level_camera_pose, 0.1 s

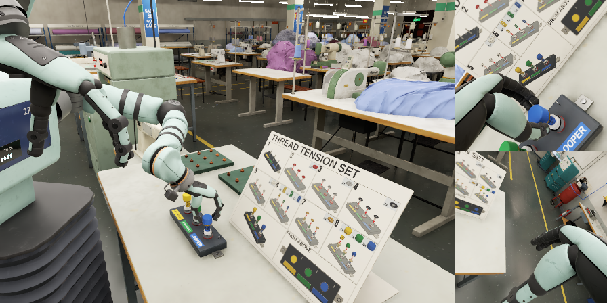R -154 111 292, 0 100 0, 99 0 -15, 81, tips 13 -10 103, 18 89 104, 3 90 105. L -58 454 680, 3 100 1, -93 3 -37, 29, tips 13 -19 105, 20 -60 105, 6 -60 106. Base. Camera 1336, 0 37 93, 100 1 0
R461528323500600500599500485081t500500500i500500500m500500500 L485614420503600501407503463029t500500500i500500500m500500500 B500500500

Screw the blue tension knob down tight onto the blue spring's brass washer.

L486613420502600501407503465024t500496500i500502500m500503500
